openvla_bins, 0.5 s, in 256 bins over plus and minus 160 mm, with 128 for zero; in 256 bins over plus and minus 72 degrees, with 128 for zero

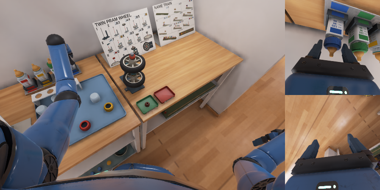R 679 274 708, 0 58 82, -99 -10 7, 94. L -501 -244 833, -35 5 93, -81 49 -33, 64. Base. Head 7 55. Camera 1447, 0 -57 -82

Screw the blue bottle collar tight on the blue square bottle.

128 128 128 128 128 128 255 129 127 128 128 93 78 122 128 128 128 128 128
